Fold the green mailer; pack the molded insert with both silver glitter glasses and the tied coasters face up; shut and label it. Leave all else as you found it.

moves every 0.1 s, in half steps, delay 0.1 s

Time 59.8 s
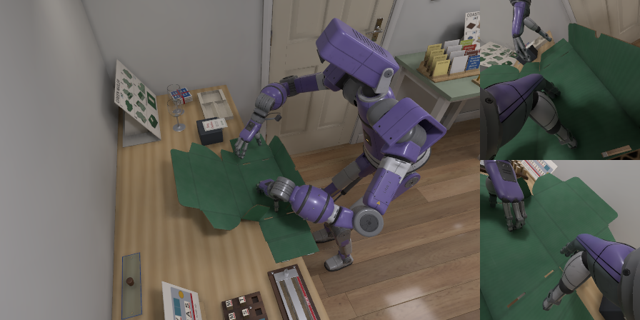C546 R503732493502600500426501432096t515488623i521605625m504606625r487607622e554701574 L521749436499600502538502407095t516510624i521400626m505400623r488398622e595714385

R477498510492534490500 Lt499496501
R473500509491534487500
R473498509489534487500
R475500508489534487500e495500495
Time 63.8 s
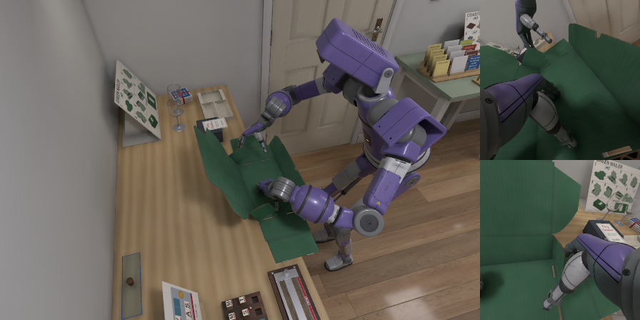C546 R505731491505594468405514526096t515488623i520601626m503606626r487607622e554710565 L521748436498600502538503407096t516511623i521399625m505401624r488398622e595714385

R513514460518472517500
R503520459518472517500i501504499
R496526462518472517500i501503499
R491532462518472517500i501503499
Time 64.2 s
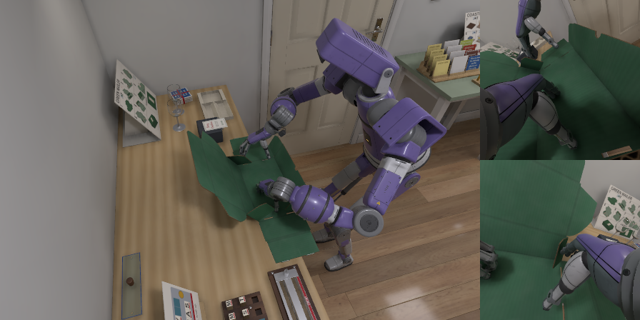C546 R508734483496598483400497505096t516488623i520603625m504606625r487607622e552711561 L521748436498600502538503407096t516511623i521399625m505401624r488398622e595714385

R487538465518472517500e492500485
R480544468516476517500i501503499
R480538474513480514500
R487522486i501502499
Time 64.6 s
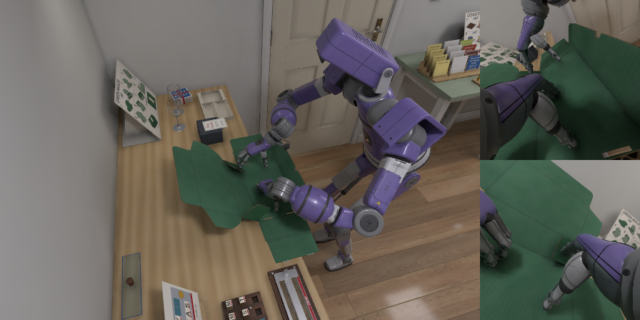C546 R506741477487599493402486487096t515488623i521605625m504606625r487607622e550712557 L521748436498600502538503407096t516511623i521399625m505401624r488398622e595714385

hold
hold
Ri501503499
Ri501505499
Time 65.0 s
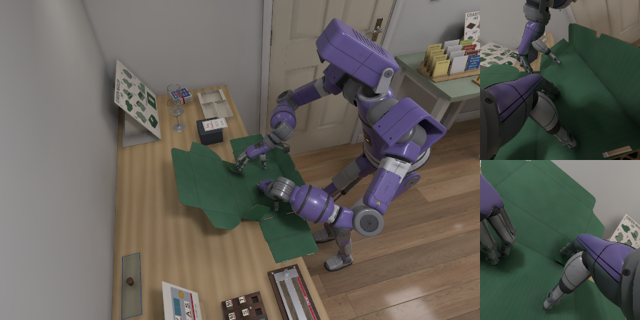C546 R504743475484599495403483482096t515488623i521603625m504606625r487607622e550712556 L521748436498600502538503407096t516511623i521399625m505401624r488398622e595714385

hold
R496504499i500503499
R494506498i500502499
hold
